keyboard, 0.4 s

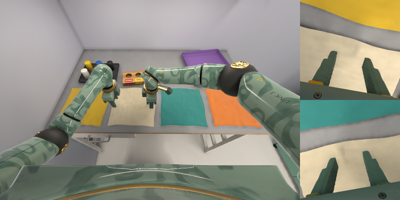R 8 574 350, 1 100 0, 0 0 -100, 44. L -195 568 355, 0 100 1, 1 -1 100, 45. Base. Head 0 57. Camera 1417, 0 84 54, 100 0 0

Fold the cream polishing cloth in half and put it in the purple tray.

R> f22 L> f23 w2
